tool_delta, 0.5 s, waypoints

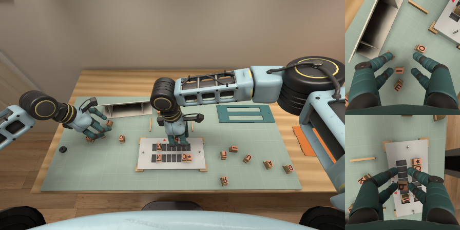R 32 538 242, 24 96 -13, -10 -11 -99, 16, tips 19 -16 131, 19 16 131, -19 17 131, -19 -17 131. L -267 544 297, 37 91 21, 52 -1 -86, 39, tips 19 28 131, 19 -27 131, -19 -28 131, -19 27 131. Base. Head 0 57. Camera 1429, 0 84 54, 100 0 0

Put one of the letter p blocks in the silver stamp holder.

R493502504503500487501t500500500i500500500m500492498r500507498 L491490500501500498501t500500500i500500500m500500500r500500500 B500500500
